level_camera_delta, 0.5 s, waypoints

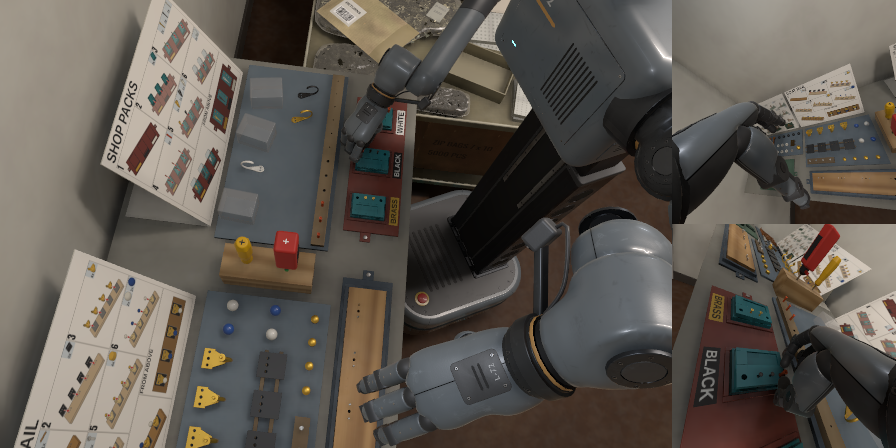R 118 1079 601, -4 100 -7, -66 -8 -75, 4, tips 17 32 107, 25 61 109, 6 43 74, -13 40 66. L 120 540 43, 0 100 0, 94 0 34, 96, tips 17 13 122, 29 -106 123, 6 -107 125, -18 -107 121. Base. Camera 1097, 5 93 36, 100 -6 0

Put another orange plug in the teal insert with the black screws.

R491479487501502500501t500499500i500501499m500500501r500500500 L500500500 B500500500
